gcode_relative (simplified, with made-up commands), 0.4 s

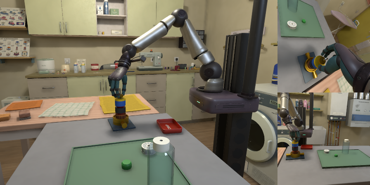R 558 69 982, -1 0 -100, 59 81 -1, 37, tips 15 21 125, 24 73 126, 6 72 126, -10 40 61, -22 40 55. Base. Camera 549 941 1187, -9 -97 -22, -100 10 0

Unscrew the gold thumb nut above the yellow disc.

G91 G1 X-0.3 Y-0.3 Z-1.9 A-0.2 B0.0 C-29.1 S36.2
M100 (ring) 0.1 -0.2 1.5
M100 (little) 0.0 -0.4 2.3
